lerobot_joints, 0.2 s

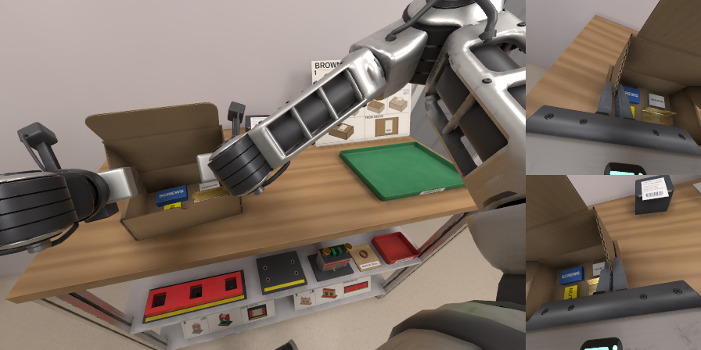R joints 116 26 -118 128 -136 82 117, 474 -89 976, 83 -6 -56, -8 -100 -2, 2. L joints 94 45 -97 131 -147 82 92, 486 126 978, 83 -3 -56, -3 -100 1, 7. Torso joints 351. Base. Head -22 40. Camera 119 -32 1234, 71 -29 -64, -38 -93 0
{"right_j1.pos": 115.7, "right_j2.pos": 26.3, "right_j3.pos": -117.7, "right_j4.pos": 128.3, "right_j5.pos": -136.2, "right_j6.pos": 82.2, "right_j7.pos": 117.2, "right_grip.pos": 2, "left_j1.pos": 94.2, "left_j2.pos": 44.9, "left_j3.pos": -96.7, "left_j4.pos": 131.4, "left_j5.pos": -146.7, "left_j6.pos": 82.3, "left_j7.pos": 91.6, "left_grip.pos": 7, "t1.pos": 351.0, "forward.pos": 0.0, "left.pos": 0.0, "turn_left.pos": 0.0, "pan.pos": -22.3, "tilt.pos": 40.0}

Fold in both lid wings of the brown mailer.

{"right_j1.pos": 115.4, "right_j2.pos": 26.3, "right_j3.pos": -118.3, "right_j4.pos": 129.1, "right_j5.pos": -138.0, "right_j6.pos": 82.2, "right_j7.pos": 117.5, "right_grip.pos": 0, "left_j1.pos": 93.8, "left_j2.pos": 45.2, "left_j3.pos": -97.2, "left_j4.pos": 131.9, "left_j5.pos": -148.3, "left_j6.pos": 82.0, "left_j7.pos": 91.5, "left_grip.pos": 18, "t1.pos": 350.9, "forward.pos": -0.1, "left.pos": 0.1, "turn_left.pos": 0.0, "pan.pos": -22.2, "tilt.pos": 40.1}
